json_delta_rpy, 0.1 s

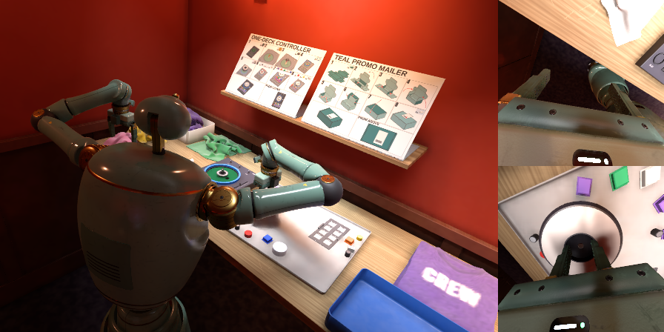R 431 -258 103, -1 -1 -100, 94 -34 0, 38. L 366 399 199, 0 1 -100, 0 -100 -1, 110. Base. Camera -570 -565 826, 81 32 -49, 42 -90 11

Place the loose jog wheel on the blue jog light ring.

{"right": {"position": {"x": 10.7, "y": 20.8, "z": 2.7}, "grip": 0.46}}
